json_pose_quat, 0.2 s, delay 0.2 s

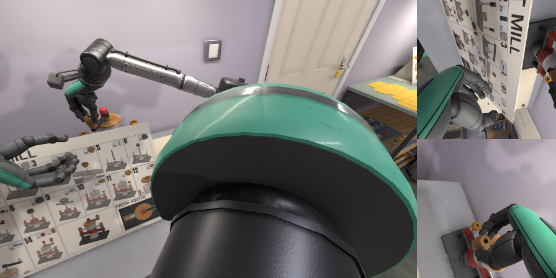R 521 -448 244, 2 -3 -100, 100 -9 3, 21, tips 15 26 124, 23 62 126, 6 62 125, -10 43 56, -22 42 51. L 419 -286 283, -27 -95 -17, 1 -18 98, 30, tips 15 -24 124, 21 -69 126, 4 -69 125, -12 -70 122, -28 -72 109. Base. Head -73 38. Camera 44 -83 565, 20 -76 -62, -96 -29 4
{"right": {"position": [0.521, -0.448, 0.244], "rotation": [0.020, 0.739, 0.673, -0.003], "gripper": 0.021, "thumb": [0.015, 0.026, 0.124], "index": [0.023, 0.062, 0.126], "middle": [0.006, 0.062, 0.125], "ring": [-0.010, 0.043, 0.056], "little": [-0.022, 0.042, 0.051]}, "left": {"position": [0.419, -0.286, 0.283], "rotation": [0.634, 0.761, -0.084, -0.110], "gripper": 0.030, "thumb": [0.015, -0.024, 0.124], "index": [0.021, -0.069, 0.126], "middle": [0.004, -0.069, 0.125], "ring": [-0.012, -0.070, 0.122], "little": [-0.028, -0.072, 0.109]}, "base": [0.000, 0.000, 0.000], "head": [-1.279, 0.660]}

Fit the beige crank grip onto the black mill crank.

{"right": {"position": [0.521, -0.449, 0.236], "gripper": 0.006, "thumb": [0.016, 0.037, 0.122], "index": [0.023, 0.056, 0.124], "middle": [0.006, 0.058, 0.124], "ring": [-0.011, 0.043, 0.056]}, "left": {"index": [0.021, -0.068, 0.125], "little": [-0.027, -0.072, 0.109]}}
